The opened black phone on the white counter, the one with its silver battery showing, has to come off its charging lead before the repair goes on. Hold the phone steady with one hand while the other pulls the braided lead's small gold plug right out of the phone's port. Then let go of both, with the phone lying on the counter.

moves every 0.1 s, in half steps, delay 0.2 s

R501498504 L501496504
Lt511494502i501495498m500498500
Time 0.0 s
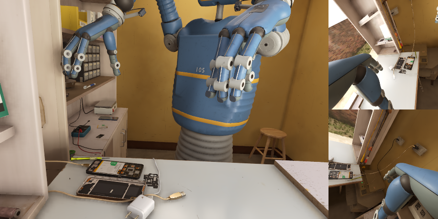C515 R438520451500600500431500428153t526483696i537667699m507668700r478668694e481381557 L548518382500600500569500572153t527517696i537333698m507332700r478331694e577377482

Lt559458501i503476489m500486498r499494498
Lt592411479i506455473m500464493r498481493
Lt579373447i508447462m501437473r494454477
Lt515366426i506465471m501443467r494454474
Lt471405443r494464473
Lt470457474i502492491m500487487r497486487
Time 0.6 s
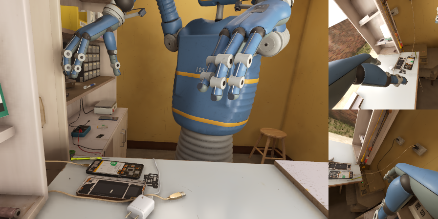C515 R438520451500600500431500428153t526483696i537667699m507668700r478668694e481381557 L548518383500600500569500573099t631406661i544286670m507278683r474296679e577377482

Lt485489495i499496496m500499499
Lt497513511i490531524m499541528r501518515
Lt488535520i485588542m499616532r504584533
Lt472556517i488627532m502657476r509644495
Lt452567499i496600509m504619428r510632432
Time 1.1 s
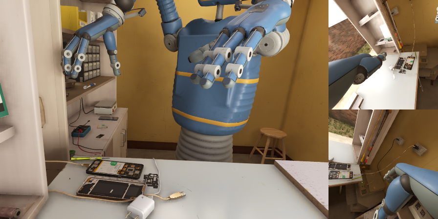C515 R438520451500600500431500428153t526483696i537667699m507668700r478668694e481381557 L548517383500600500569500572030t595347630i539298680m507284685r470286671e577377482

Lt456555491m504551434r508569418
Lt471533489
Lt487507489i501504499m500502490
Lt496503496r500500496
Ri499500500m500497500 Lt498502498i500503499
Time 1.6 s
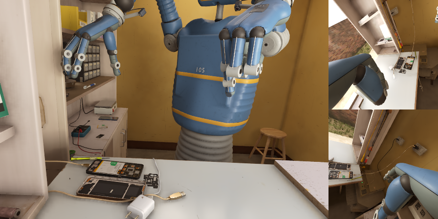C515 R438520451500600500431500428153t526483696i537667699m507668700r478668694e481381557 L548517383500600500569500572000t540427632i531415701m510430626r482435609e577377482

Ri496500500m500469498r500484502 Lt498503499
Ri493500499m501431477r500434490 Li501505498
Ri492500499m503415440r502407454
Ri494501499m503440433r504422417 Li501503499
Rm503475454r504466428 Li500504499
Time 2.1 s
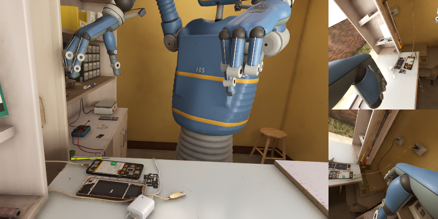C515 R438520451500600500431500428130t526483696i531666698m507612686r478620690e481381557 L548518383500600500569500572000t537429629i532422699m510430620r482435607e577377482

Ri499500500
Rm500498490r500500489 Li500501500
Rt500501500i500499500m500500493r500500497 Li500498501
R501504494500498500500t500509502i499491503 L491504503498502502500
R504514478500496500500t500514502i499486502 L477516504497504504500
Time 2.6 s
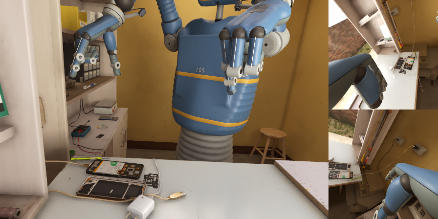C515 R438520451500600500431500428110t526482696i527667697m511569623r482564607e481381557 L548518383500600500569500572000t537429629i532424698m510430620r482435607e577377482

R507528461500494500500t500514501i500482501 L463528504497506504500
R509536449500492500500i500488500 L453536504497506506500
R511540441498490500500t500504500i500489500 L447542503495508507500
R513542437498488502500i500487500e481548434 L444544504494510509500
R514544435498486502500t500503498i500488500e480554431 L442546506492510509500e466532449
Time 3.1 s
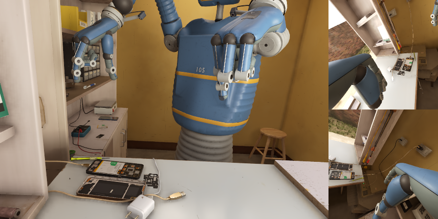C515 R439526443500600501434501425083t527500701i526647700m511570620r482565606e478386549 L541523382497600499571503570000t537430629i532423699m510430620r482435607e573380477

R514548431498486502500t500510500i500489500e476560431 L440548508492510509500e462538449
R515550428496486499500t500512500i500488499 L436552507494512511500e466540441
R513552425496486499500t500511500i500488495 L434554506494512511500e464546439
R511552427496484501500t500510500i502488488 L434554505492514513500e458552442
R513550427496484501500t500511500i504488481 L436552505492514513500
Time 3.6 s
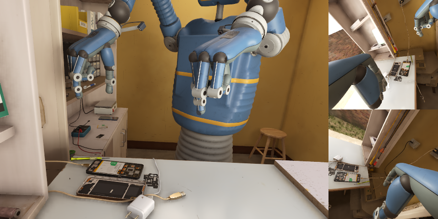C515 R442537428500600502442502418062t527509698i527626699m511570620r482565606e472399536 L527535383491599495577510563000t537430629i532423699m510430620r482435607e566387467

R512550431496484501500t500511500i503490485 L438552507492514513500
R514548431496484501500t500510497i502491492 L440552506492514513500
R512548435496482501500t501510491i501491498 L440552506492514513500
R511548437494482501500t502511485i502487500 L444550504492514513500
R511546441494484499500t502510481 L448548505494512513500
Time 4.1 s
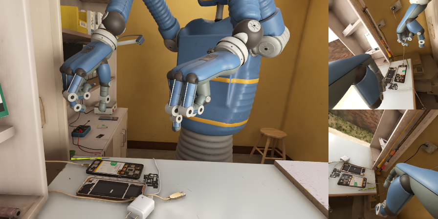C515 R444549411500600502453502412036t527526697i531607679m511570620r482565606e465414525 L512547382482598491582521554000t537430629i532423699m510430620r482435607e554400460

R510542445494484499500t501510487 L452544506492512513500
R509538449496484501500t500509493 L456542506492512513500
R508536455496484501500t500508498 L459538505492514513500e476562451
R507534461496484501500t501507500 L464536506494514511500
R506532465496486499500t501507500 L469534503494512511500
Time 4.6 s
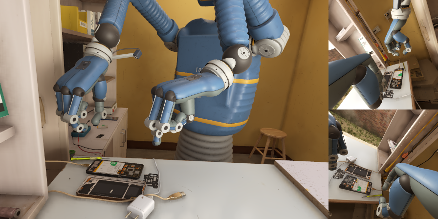C515 R447560397500600502466502406014t529543676i533596679m511570620r482565606e458431518 L500558382472595487584531544000t537430629i532423699m510430620r482435607e546413452

R506528468496486499500t500505500 L473530503494510509500
R505524474496488499500t500505500 L475526504494510509500
R504520478496488499500t500504500 L479522504494510509500
R505518483496490501500t500500499i500498499 L483520505495508507500
R505516485496492501500t500502498i500495498m500500497r500500498 L487518504497506506500
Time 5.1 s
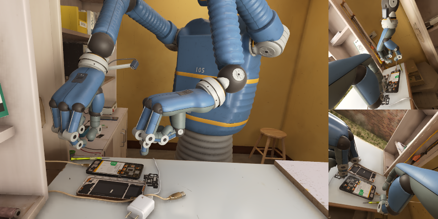C515 R448568389500600502476502403005t530552676i533596679m511570620r482565606e453445516 L493566382464592486585539534000t537430629i532423699m510430620r482435607e543423445

R506512487t500499500i500499500m500500499r499500500 L487514504
R503506492t500504500i500497499m500500498r500500499 L491508503
R502502498498500500500t500502501i500502501m500500502r500500501
R501498504
hold
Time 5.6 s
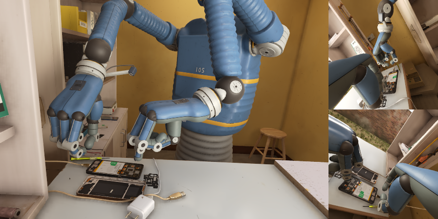C515 R448571385500600500481500402001t530555675i533593678m511570618r481565606e452450514 L489570382460591486585542531000t537430629i532423699m510430620r482435607e542427443

hold
L499496504
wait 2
L499494506
L501492506
hold
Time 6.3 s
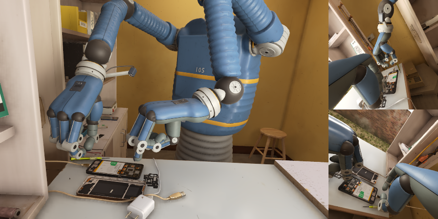C515 R448572385500600500481500402001t530555676i533595679m511570620r482565606e452450514 L489570383460591486585542531000t537430629i532423699m510430620r482435607e542427443

hold
L499496504
hold
L499498504
R501500504 L498518502
R501506504 L498542502
R501514504e491544494 L498552502
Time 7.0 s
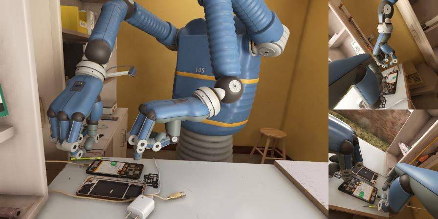C515 R448572385500600500480500402001t530555676i533595679m511570620r482565606e452450514 L489570383460591486585542531000t537430629i532423699m510430620r482435607e541427443

R502518502 L502542502
R501520504 L503528505
R501520504 L507522505498500500500
R501518504 L507532507
R500516502 L505540505i500502499
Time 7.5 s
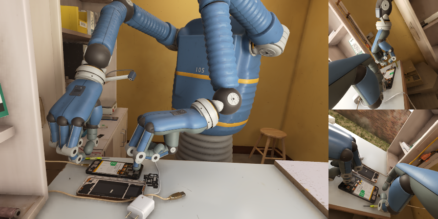C515 R448576385500600500481500402001t530555676i533595679m511570620r482565606e452454513 L489577383459590486585543531000t537430629i532422699m510430620r482435607e540434439

R500510502 L505540505i500503499
hold
hold
R500498500 Li500504499
Li501505498
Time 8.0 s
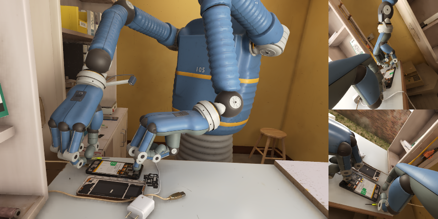C515 R448579385500600500480500402001t530555676i533595679m511570620r482565606e452456513 L489578383457589485584545530000t537430629i531421699m510430620r482435607e540436438

hold
R500504502 Li501507498
R498512502 Li501506498
R500516502 Li501507498
R502516500 L503538505i501507498
